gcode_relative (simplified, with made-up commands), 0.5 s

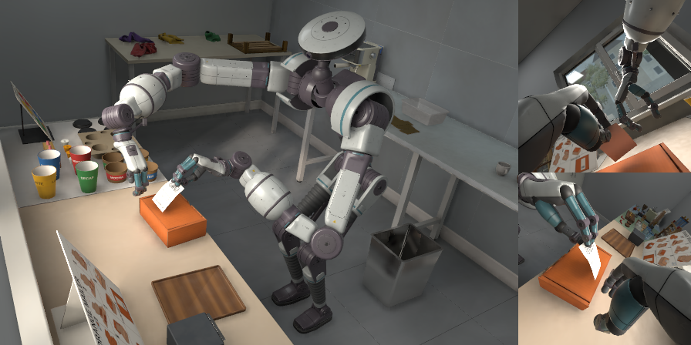R 840 -107 887, 1 -14 -99, -8 99 -14, 48, tips 21 24 153, 30 92 154, 6 92 154. L 712 -21 920, 85 6 -53, -52 -11 -85, 0, tips 22 -49 152, 29 -66 154, 6 -64 154. Base. Camera 1297 1310 1784, -50 -72 -48, -85 52 11

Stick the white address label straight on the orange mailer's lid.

T1 G91 G1 X0.0 Y0.0 Z0.0 A0.0 B0.0 C0.0 S48.0
T2 G91 G1 X-0.5 Y-2.7 Z-0.7 A0.5 B0.1 C-0.1 S0.0
